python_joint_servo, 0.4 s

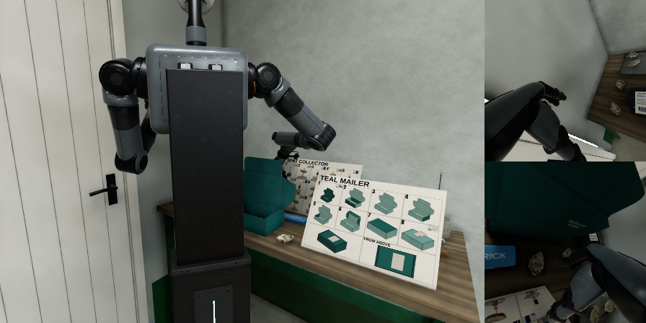R joints -10 49 0 101 70 -71 -87, 437 -436 162, 21 -26 -94, 14 96 -23, 86, tips 17 -5 124, 28 96 126, 6 100 125, -13 40 66. L joints 17 5 -19 134 -5 -114 22, 482 149 442, 0 0 -100, -100 0 0, 96, tips 17 13 122, 29 -106 123, 6 -107 125, -18 -107 121. Torso joints 919. Base. Camera -765 78 501, 95 -26 -18, -26 -97 -1
right.servo_j([-0.175, 0.853, -0.004, 1.763, 1.220, -1.240, -1.515])
right.gripper.move(0.086)
right.move_thumb(0.017, -0.005, 0.124)
right.move_index(0.028, 0.096, 0.126)
right.move_middle(0.006, 0.100, 0.125)
right.move_ring(-0.013, 0.040, 0.066)
left.servo_j([0.303, 0.084, -0.325, 2.336, -0.084, -1.986, 0.379])
left.gripper.move(0.096)
left.move_thumb(0.017, 0.013, 0.122)
left.move_index(0.029, -0.106, 0.123)
left.move_middle(0.006, -0.107, 0.125)
left.move_ring(-0.018, -0.107, 0.121)
torso.move(0.919)
base.move(0.000, 0.000, 0.000)

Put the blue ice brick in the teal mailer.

right.servo_j([-0.219, 0.913, 0.020, 1.578, 1.463, -1.381, -2.034])
right.gripper.move(0.078)
right.move_thumb(0.017, -0.001, 0.124)
right.move_index(0.028, 0.099, 0.124)
right.move_middle(0.006, 0.096, 0.124)
